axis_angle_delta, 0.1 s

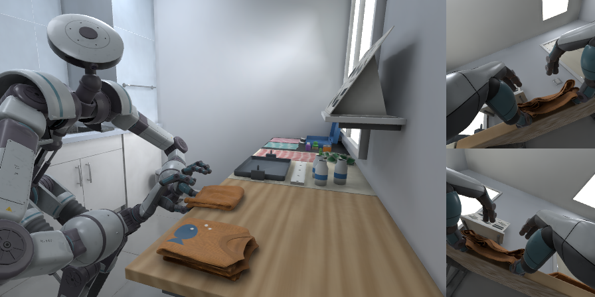R 578 -89 31, 100 7 -5, 5 1 100, 80, tips 22 8 153, 30 110 155, 6 109 155. L 601 37 32, 90 -43 -5, -4 1 -100, 82, tips 21 -6 153, 30 -109 155, 6 -108 154. Base. Camera 816 -886 358, -15 97 -19, 99 15 1

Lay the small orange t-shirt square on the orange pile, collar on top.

right position: 0.0 0.0 -0.1; rotation: -0.06 1.00 0.00 0.6; gripper: 7.2; thumb: 0.0 0.4 0.0; index: 0.0 -0.4 0.0; middle: 0.0 -0.5 0.0
left position: 0.0 0.0 -0.1; rotation: 0.22 0.98 -0.01 0.9; gripper: 7.4; thumb: 0.0 -0.4 0.0; index: 0.0 0.5 0.0; middle: 0.0 0.5 0.0
base: 0.0 0.0 0.0
